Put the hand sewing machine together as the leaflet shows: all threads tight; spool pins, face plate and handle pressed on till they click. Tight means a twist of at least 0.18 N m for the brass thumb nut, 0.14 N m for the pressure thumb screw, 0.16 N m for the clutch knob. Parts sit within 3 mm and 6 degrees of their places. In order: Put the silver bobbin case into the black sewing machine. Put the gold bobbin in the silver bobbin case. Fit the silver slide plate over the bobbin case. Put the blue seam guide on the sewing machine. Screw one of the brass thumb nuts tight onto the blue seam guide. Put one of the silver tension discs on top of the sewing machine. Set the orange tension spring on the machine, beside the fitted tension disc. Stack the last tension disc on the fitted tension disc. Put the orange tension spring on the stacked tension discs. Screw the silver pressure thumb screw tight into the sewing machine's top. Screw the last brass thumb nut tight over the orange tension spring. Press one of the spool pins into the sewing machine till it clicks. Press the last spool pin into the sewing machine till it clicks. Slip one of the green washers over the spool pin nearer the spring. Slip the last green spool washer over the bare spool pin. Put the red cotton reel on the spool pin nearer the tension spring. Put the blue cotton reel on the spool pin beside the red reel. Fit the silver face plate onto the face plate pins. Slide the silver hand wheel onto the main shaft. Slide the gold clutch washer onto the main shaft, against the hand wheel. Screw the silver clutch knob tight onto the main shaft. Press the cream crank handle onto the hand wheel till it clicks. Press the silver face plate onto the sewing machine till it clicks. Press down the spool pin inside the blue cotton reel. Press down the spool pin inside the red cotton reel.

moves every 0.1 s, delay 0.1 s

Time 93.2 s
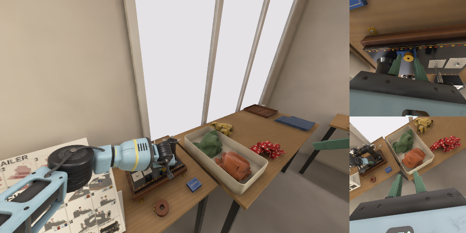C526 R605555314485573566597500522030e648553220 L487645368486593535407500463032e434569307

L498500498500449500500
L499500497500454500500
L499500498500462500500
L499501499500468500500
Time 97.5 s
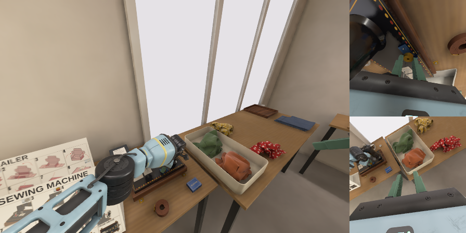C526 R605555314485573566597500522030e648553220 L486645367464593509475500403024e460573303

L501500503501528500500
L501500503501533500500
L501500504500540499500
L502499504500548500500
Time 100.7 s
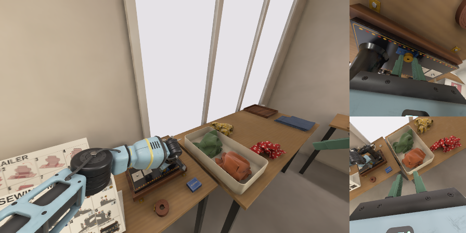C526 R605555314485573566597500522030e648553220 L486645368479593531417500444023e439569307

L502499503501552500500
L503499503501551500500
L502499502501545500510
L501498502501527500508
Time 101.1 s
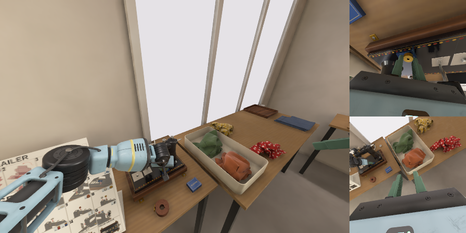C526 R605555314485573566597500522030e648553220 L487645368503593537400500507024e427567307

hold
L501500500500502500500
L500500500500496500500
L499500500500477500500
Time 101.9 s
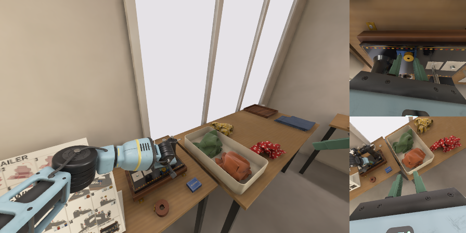C526 R605555314485573566597500522030e647553220 L486645368483593533411500454031e436569307

L498500498500450500500
L499500498500457500500
L500500498500465500500
L499500499500469500488
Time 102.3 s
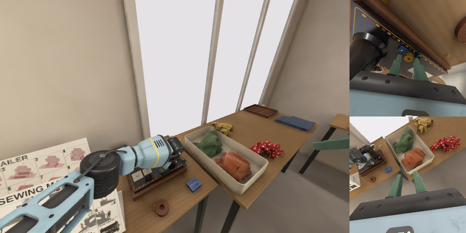C526 R605555314485573566597500522030e648553219 L486645367466593515459500409031e454572305

L499500499500479500500
hold
hold
L499500501500500500500
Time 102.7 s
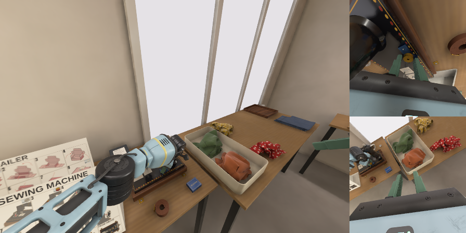C526 R605555314485573566597500522030e648553220 L486645367464593509477500403031e461573303

hold
hold
hold
L500500501501500500494
hold
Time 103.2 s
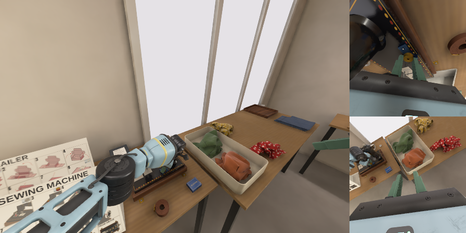C526 R605555314485573566597500522030e648553220 L486645367464593508477500403024e461573303

hold
L501500502500514500500
L501500503500527500500
L501499503500532500500
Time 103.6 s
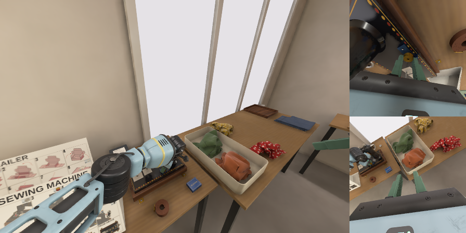C526 R605555314485573566597500522030e647553220 L486645367465593514464500407024e458573304

L501499503500537500500
L502499503500546500500
L502499503500551500500
L502499503500552500500
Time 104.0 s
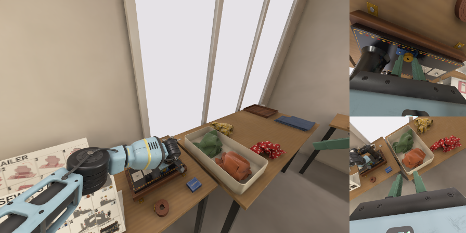C526 R605555314485573566597500522030e648553220 L486645368479593531417499445024e441570307

L503499502500551500500
L503499501500550500510
L502499500501537500508
L500499500501516501500
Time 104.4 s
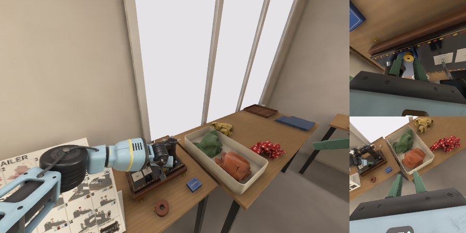C526 R605555314485573566597500522030e648553219 L487645368507593537402500520031e424567306

L499500500500491500500
L499500500499467500500
L499501499500454500500
L499500499500450500500
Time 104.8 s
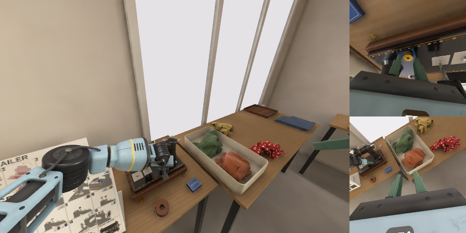C526 R605555314485573566597500522030e648553219 L487645368493593537402500482031e431568307

L498500499500448500500
L498501499500448500500
L498501498501454500500
L499500498501463500500
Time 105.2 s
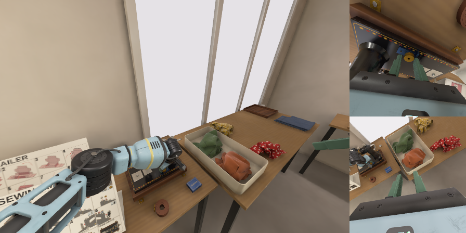C526 R605555314485573566598500522030e647553219 L486645368469593522442500419031e448572306

L499500498500469500500
L499500499500473500488
L500500500500484501500
L500500500
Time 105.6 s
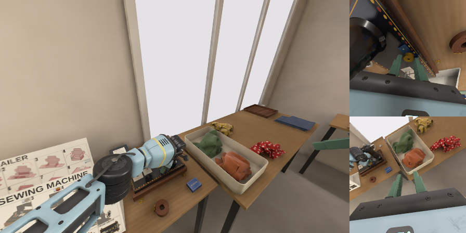C526 R605555314485573566597500522030e648553220 L486645367463592508477500403025e462574302

hold
L500500501501504499500
L501500502501516499493
L501499503500527500504
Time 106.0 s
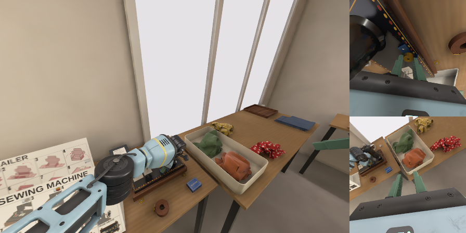C526 R605555314485573566597500522030e648553219 L486645367464593513468500405025e457573304

L501499503500533500500
L502499503500540500500
L502499503500548500500
L502499503500551500500
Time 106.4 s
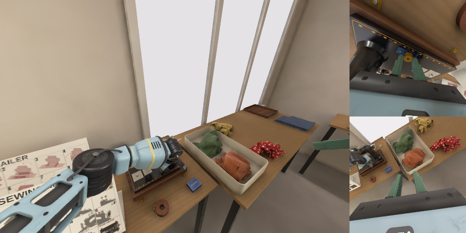C526 R605555314485573566597500522030e648553220 L486645368477592530420500440025e440570307

L503499503500552500500
L503499502500551500500
L502499502501548500510
L501499501501532500507
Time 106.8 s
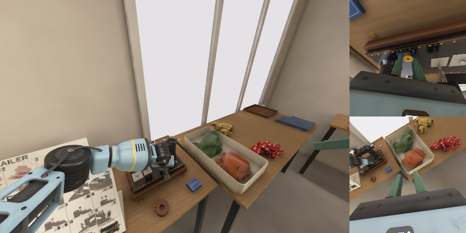C526 R605555314485573566597500522030e648553220 L487646368504593537401500512026e425567306

L500499501500513500500
hold
L500500501500499500500
L499500501500483500500
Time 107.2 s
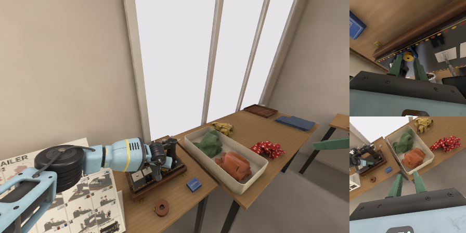C526 R605555314485573566597500522030e647553219 L487645368508593537403500523032e423567306

L498500500500463500500
L499500499500453500500
L498500499500450500500
L498500499500448500500
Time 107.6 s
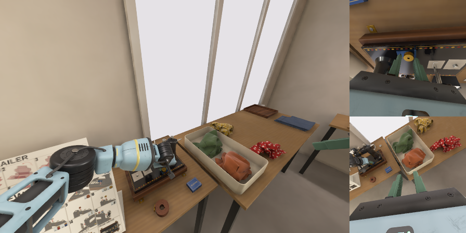C526 R605555314485573566597500522030e647553220 L486645368485593535409500459032e435569307

L498501498500448500500
L499500498500455500500
L499500498500465500500
L499500498500470500500
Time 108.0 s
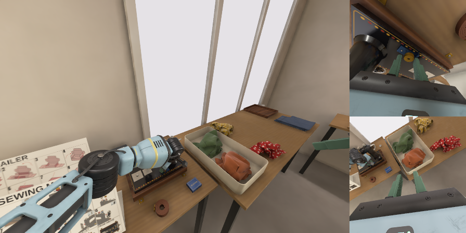C526 R605555314485573566597500522030e647553219 L486645368467593517455500411032e452572305

L499500499501475500488
L500500499501486501500
hold
L500500501500500500500
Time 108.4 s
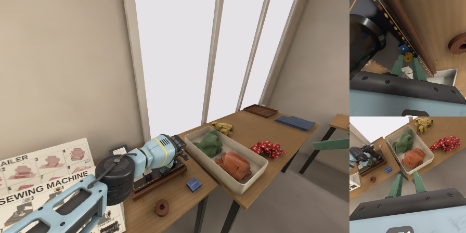C526 R605555314485573566597500522030e647553220 L486645367463592509477500403025e461574303

L500500502500505499493
L501500502500517500504
L501500503500528500500
L501500503500533500500e465489509
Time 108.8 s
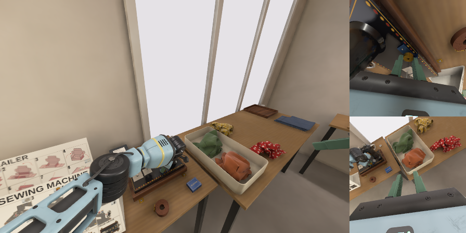C526 R605555314485573566597500522030e648553220 L486645367466592517456500410025e453572305

L502500503500541500500
L502500503500548500500
L502500503500552500500
L502500503500552500500
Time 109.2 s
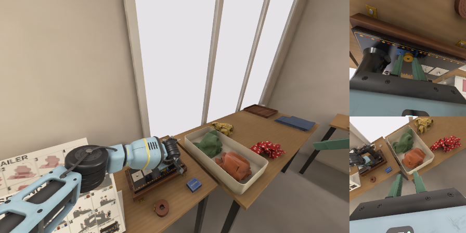C526 R605555313485573566597500522030e648553220 L486645368484592535409499458025e436567307

L503499502500551500500
L502499502500548500510
L501499502501531500507
L500500501501509500500
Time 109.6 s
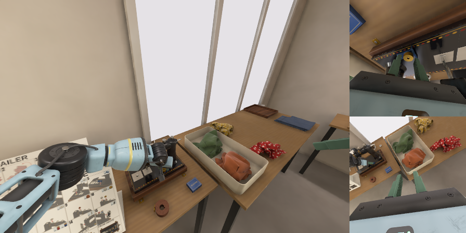C526 R605555313485573566597500522030e648553219 L487645368507592537402499521034e424565306

L500500500500483500500
L499500499499462500500
L498500499500452500500
L498501499500450500500
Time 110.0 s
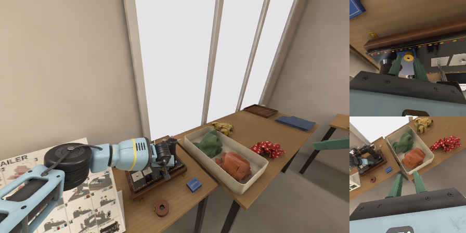C526 R605555313485573566597500522030e648553219 L487645368494593537401500485032e429566307

L498501499500449500500
L498500498500449500500
L499500498501456500500
L499500498501465500500
